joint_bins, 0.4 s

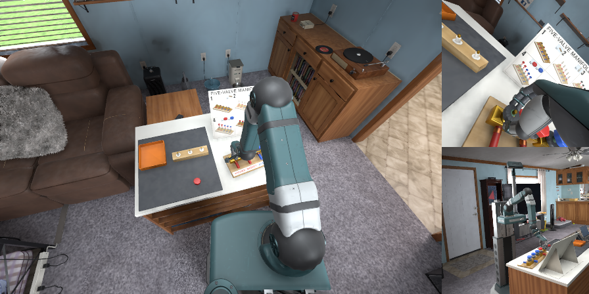R joints -10 55 120 -33 0, 529 94 891, 0 0 -100, 99 17 0, 30, tips 15 25 124, 24 71 125, 6 70 125. Torso joints 801. Base. Head 0 56. Camera 11 173 1744, 56 0 -83, 0 -100 0

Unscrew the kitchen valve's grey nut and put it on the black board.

127 107 139 138 127 43 128 121 130 128 131 128 128 131 129 128 128 128 128 128 128
